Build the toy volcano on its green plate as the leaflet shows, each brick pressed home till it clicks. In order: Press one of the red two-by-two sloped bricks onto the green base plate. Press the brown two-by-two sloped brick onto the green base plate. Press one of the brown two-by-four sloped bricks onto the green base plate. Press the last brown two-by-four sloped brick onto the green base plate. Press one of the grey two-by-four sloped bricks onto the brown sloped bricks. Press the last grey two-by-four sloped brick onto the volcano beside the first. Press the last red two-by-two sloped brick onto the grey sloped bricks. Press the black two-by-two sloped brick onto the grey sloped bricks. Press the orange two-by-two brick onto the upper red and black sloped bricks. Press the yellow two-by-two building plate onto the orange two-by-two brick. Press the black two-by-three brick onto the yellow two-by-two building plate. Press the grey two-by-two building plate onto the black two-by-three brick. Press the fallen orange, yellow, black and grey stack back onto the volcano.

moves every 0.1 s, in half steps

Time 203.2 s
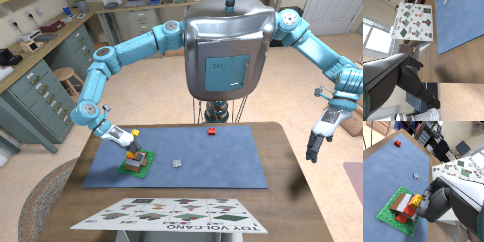C547 R436645346500600500593500463004t517533606i518561607m506544574e414587422 L604632331520594472582500558096t515512623i521394624m504394625e655612409

hold
R499502502
R499506502
R500510500
R500512500
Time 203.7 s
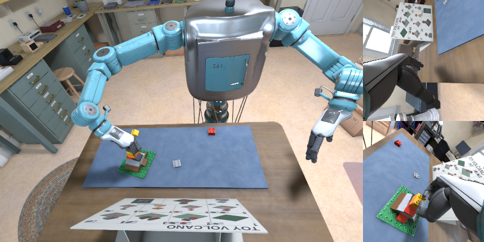C547 R436646346500600500593500463004t517533606i518560607m506544574e414587421 L604632331520594472582500558096t515512623i521394624m504394625e655612409

R500514500
R498518499
R498522499t500500501
R498524499i499501502
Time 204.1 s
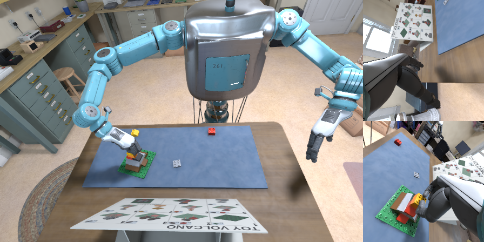C547 R436647346500600499593500463003t518533605i519560606m506544574e414588421 L604632331520594472582500558096t515512623i521394624m504394625e655612409

R497524501502500501500t500501501i499501502m500500499
Rt500503500i500499501m500500497
R497526501t500504499i500498500
R496524503t500503500m500500497
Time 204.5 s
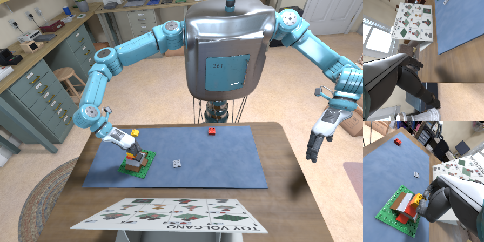C547 R436647346500600499593499463000t518536603i519559604m506544572e414588421 L604632331520594472581500558096t515512623i521394624m504394625e655613409

Rm500500497
Ri500499502m500500497
R496520503
R496512503m500500497
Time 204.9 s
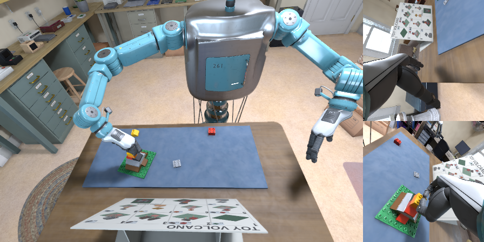C547 R436648346500600499593500463000t519538603i519558604m506544569e414588421 L604632331520594472581500558096t515512623i521394624m504394625e655613409

R496502503m500500497
R496494503m500500497
R496486505t500498502i500500502m500501498
R495476506t500496502i499503502m500500506
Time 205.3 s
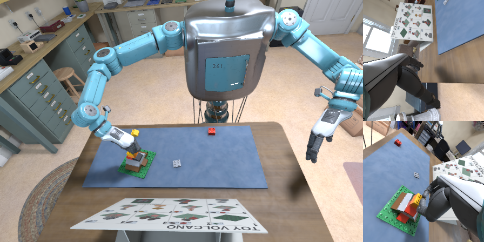C547 R435645346500600500593500463000t518537605i519558607m506544565e414587421 L604632331520594472582500558096t515512623i521394624m504394625e655613409

R493470510m500500506
R484474525m500500504
R474482536m500500502
R481492526m500500502
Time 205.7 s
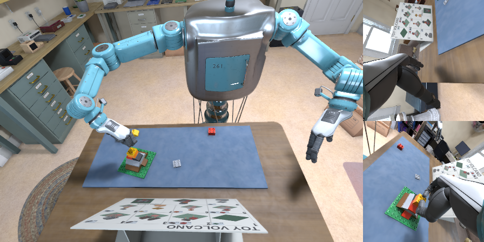C547 R432640352500600500593500463003t518534606i518561608m506544571e412585427 L604632331520594472582500558096t515512623i521394624m504394625e655612409

hold
R500502500m500500502
Rm500500502
hold
Rt500497505i499504506
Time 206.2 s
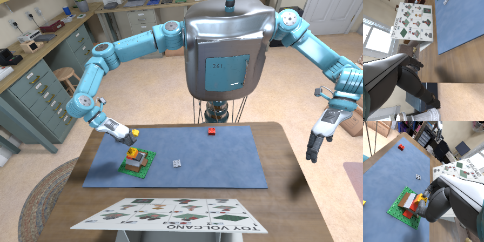C547 R431641352500600500593500463004t518534606i518561608m506543574e411585428 L604632331520594472581500558096t515512623i521394624m504394625e655612409

Rt500488513i497518515
Rt501468518i496534516
Rt497463513i497535509
Rt498469504i501526501
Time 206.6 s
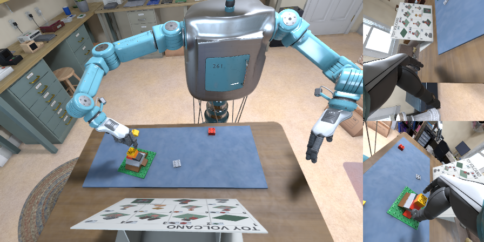C547 R431641352500600500593500463049t518505625i514594626m506543574e411585428 L604632331520594472582500558096t515512623i521394624m504394625e655612409

Rt498485499
Rt499492498
hold
hold
R493500510497500501500t500502501i500496501
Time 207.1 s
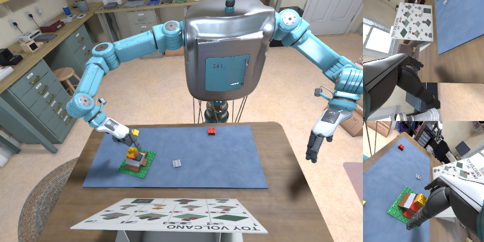C547 R431641352500600500593500463071t515488623i516604624m506543574e411585428 L604632331520594472582500558096t515512623i521394624m504394625e655612409

R485502524495500502500t500509501i500491501
R479506536492502503500t500512501i500488500
R473512545489502504500t500513501
R467520553489502506500i500496498
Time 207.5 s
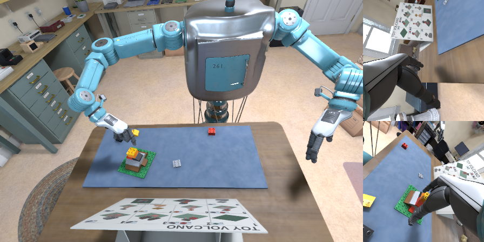C547 R427642359497600494593500462053t515499626i516590626m506543574e409582437 L604632331520594472582500558096t515512623i521394624m504394625e655612409

R461526559487504505500i500494499
R459532565485504504500t499502498i499494500
R458534566484502506500t499507499i499494500
R460534563486502507500t500509499i500495500e500480557
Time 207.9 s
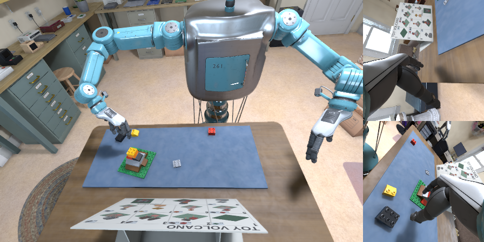C547 R418648372493598484592500460043t515506625i515584625m506543574e407576452 L604632331520594472582500558096t515512623i521394624m504394625e655612409

R462534557489502506500t500502500i500495500e503488554
R469528547489502506500t501500500i500498500e504492544
R475522539491502505500t500499500e504490533
R481516531494502504500t500505500i500496500m500500499
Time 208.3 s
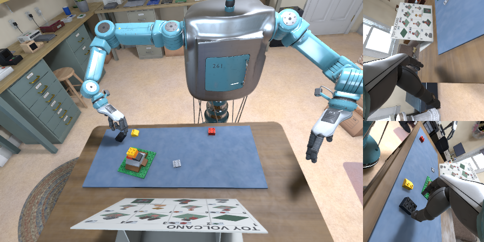C547 R411654382489596475591500458037t515510624i515580625m506543574e408574461 L604632331520594472582500558096t515512623i521394624m504394625e655613409

R485512522t500502500i500501500m500500501
R493506510497500501500t500502500i500499500m500500501
Rt500501500i500502500
hold
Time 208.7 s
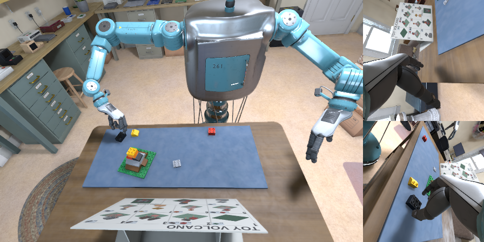C547 R409656385487596473591500458034t515513624i515580625m506543575e408573464 L604632331520594472582500558096t515512623i521394624m504394625e656613409

hold
R500500500
R500502500t500503500i500497500
R502514496500496500500t500505500i500495500
R503526493500494500500t500505500i500495500
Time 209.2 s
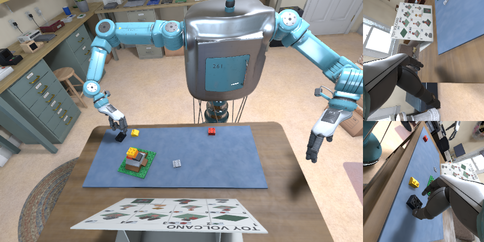C547 R410657385488596473591500459030t515515624i515578625m506543575e408574463 L604632331520594472582500558096t515512623i521394624m504394625e656613409

R503532493t500504500i500495500
R502532496500498500500t500504500i500495500
R501526498t500504500i500495500
R500518500t500504500i500495500
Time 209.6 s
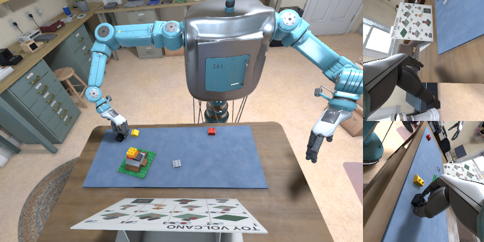C547 R410664384489596473592500461022t515521624i515571625m506543575e408576459 L604632331520594472582500558096t515512623i521394624m504394625e656613409

R500508500t500504500i500495500
Rt500504500i500495500
Rt500504500i500495500
Rt500501500i500499500
Rt500505499i501494499m500500499
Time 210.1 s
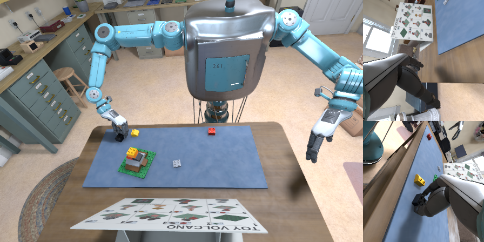C547 R410665384488596473592500461017t515523625i515568626m506543575e408577458 L604632331520594472582500558096t515512623i521394624m504394625e656613409

Rt500510498i501490497m500500497
R500496500t501513497i502487496
R500490500m500500497
R500480500t501514497i502487497m500500497
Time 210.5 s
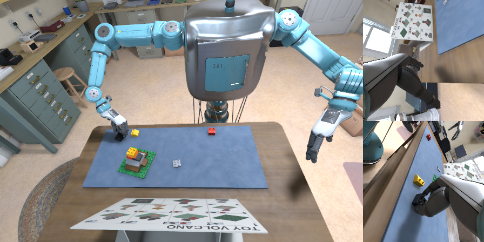C547 R410664384488596473592500461015t515524624i516566625m506544572e408576459 L604632331520594472582500558096t515512623i521394624m504394625e656613409

R500472500m500500497
R501468498m500500497
R504468497
R505474494i501487496m500500497
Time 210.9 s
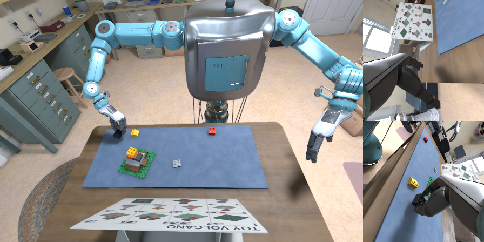C547 R410657383488596473592500461015t515525624i516566626m506544568e408575461 L604632331520594472582500558096t515512623i521394624m504394625e656613409

R504482491
R503490495m500500497
hold
Rm500501497
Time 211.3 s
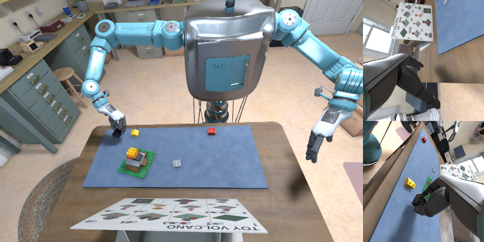C547 R411655382488596473592500461015t515524624i515566625m506544564e408574462 L604632331520594472582500558096t515512623i521394624m504394625e656613409

hold
R503498499
R510488489
R515476476500498500500
R527464462500496500500
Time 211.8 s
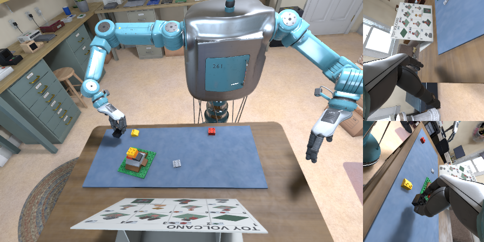C547 R413652380489596473592500462016t515524625i515566625m506545563e408574461 L604632331520594472581500558096t515512623i521394624m504394625e656613409

R537456449500496500500
R547452433500496500500
R553454423500496500500
R558462419500496500500
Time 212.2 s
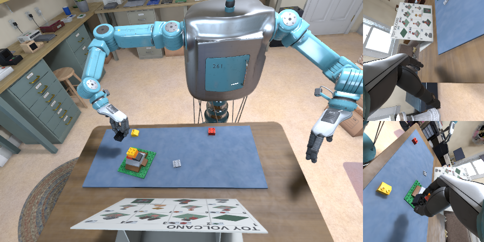C547 R421643369489596473593500464016t515524625i515566625m506545563e407576453 L604632331520594472581500558096t515512623i521394624m504394625e656613409

R558472419498494499500
R552484427
R542494438500496500500
R532502455
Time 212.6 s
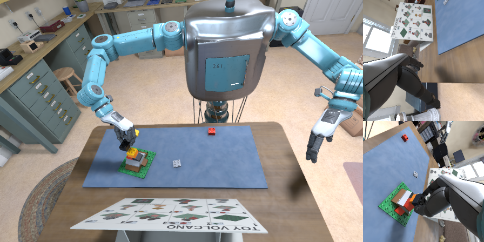C547 R433638351491596473595500468016t515524624i515566625m506545563e408582439 L604632331520594472581500558096t515512623i521394624m504394625e655613409

R521506470
R510504487498498499500
hold
R500500500
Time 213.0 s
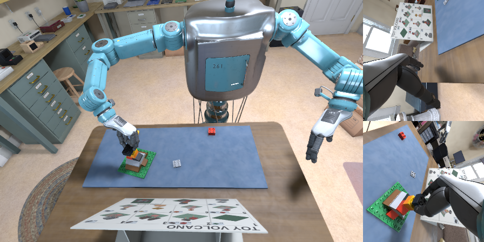C547 R436639347491596472595500469016t515525624i515566625m506545563e409583435 L604632331520594472582500558096t515512623i521394624m504394625e656613409

hold
R500502500
R501506503
R501510503
R502510501
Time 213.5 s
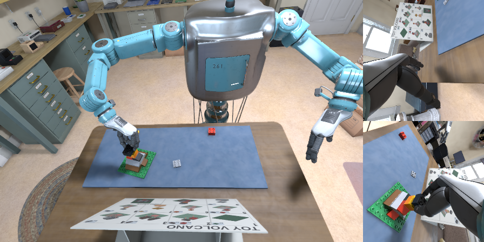C547 R436640347491596472595500469016t515525625i515566625m506545563e409583435 L604632331520594472582500558096t515512623i521394624m504394625e656613409

R500510500
R498506499
R496502498
R497502496
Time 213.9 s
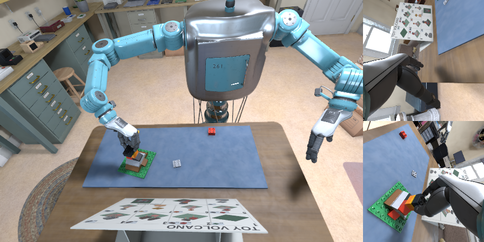C547 R436641347491596472595499469016t515525624i515566625m506545563e409584434 L604632331520594472581500558096t515512623i521394624m504394625e656613409

R498502495
R502502496
R504502497
R504502502
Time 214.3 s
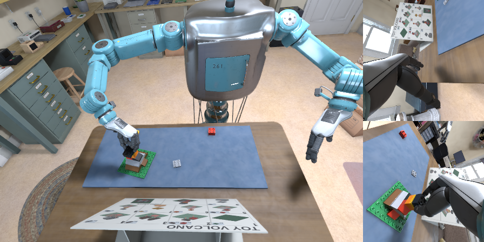C547 R436641347491596472595500469016t515524625i515566625m506545563e410584434 L604632331520594472582500558096t515512623i521394624m504394625e655613409

R503502504
R501502503502500501500
R497502501
hold
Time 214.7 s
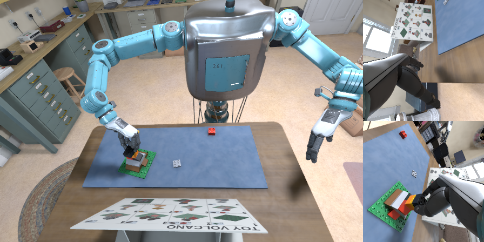C547 R437641347491596472595500469016t515525624i515566625m506545563e410584434 L604632331520594472581500558096t515512623i521394624m504394625e656613409

R497504501
hold
hold
R498506499t503524492i504477492m500500501
R498508499t505536485i507466484
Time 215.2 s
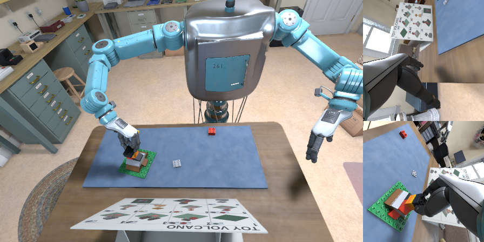C547 R436642347491596472595500469015t515525624i515566625m506545563e410584434 L604632331520594472582500558096t515512623i521394624m504394625e656613409

R497512501t505539482i507462481
R500516500t505539483i508461481
R500520500501500503500m500500499
R500520500502500505500
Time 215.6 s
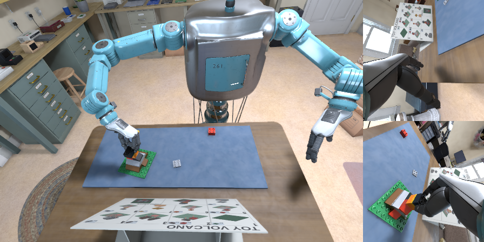C547 R436643347490595472595501469014t515526624i515566625m506545563e410584434 L604632331520594472582500558096t515512623i521394624m504394625e655613409

hold
hold
hold
R497514501503500499500t504531489i506470488
R497508501502500496500t501511497i502489497
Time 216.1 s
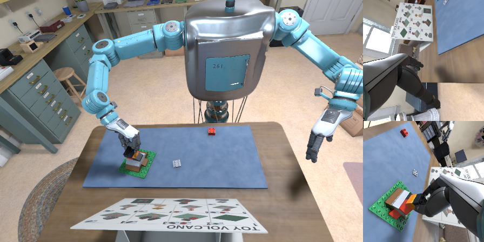C547 R436643347489595472595501468014t515526624i515566625m506545563e410584434 L604632331520594472582500558096t515512623i521394624m504394625e655613409

R498504499t500499500i500501500
R498500499t500499500i500501500
R498498499500500500500t500498500i500501500
R500496500t500498500i500501500
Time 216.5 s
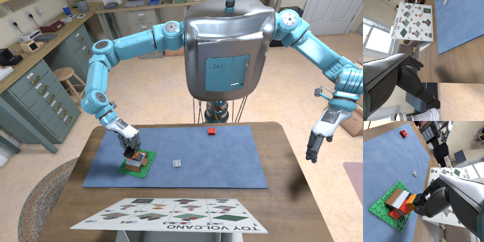C547 R436642347491596473595500469018t515524624i515568625m506545563e410584434 L604632331520594472582500558096t515512623i521394624m504394625e656613409

R500490500t500494500i500505500m500500502
R503480499t501492500i501510500m500499506
R512474497t501495500i501507500
R521472497i500503500m500500506
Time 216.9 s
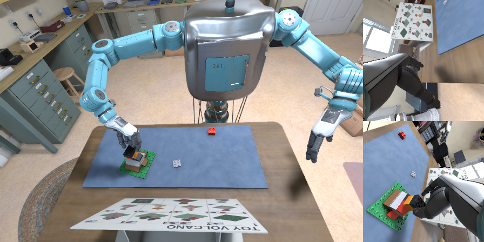C547 R437639347491596472595500469028t515517624i515577625m506544567e409584434 L604632331520594472582500558096t515512623i521394624m504394625e656613409

R532480497m500500506
R537490497
R524496496m500500503
hold
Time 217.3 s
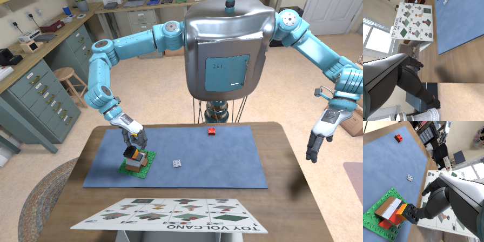C547 R443636346491596472595500469028t515517624i515576625m506544573e410583433 L604632331520594472581500558096t515512623i521394624m504394625e656613409

hold
R500500500
hold
Rt500497501i500504501
Rt500489501i500514501
Rt500479501i500523500
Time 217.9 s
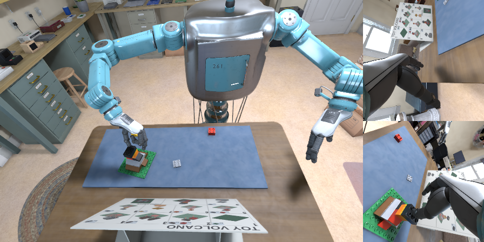C547 R444636346491596472595500469035t515513625i515582626m506544574e410584433 L604632331520594472582500558096t515512623i521394624m504394625e656613409

Rt500476498i501523497
Rt500482497i501515497
hold
hold
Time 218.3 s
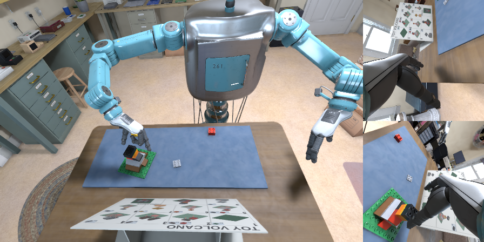C547 R444636346491596472595500469070t515489623i515604624m506544574e410584433 L604632331520594472582500558096t515512623i521394624m504394625e656613409

hold
hold
R507496499500506500500t500508502i500497501
R517494497503512499500t500513502i500492502
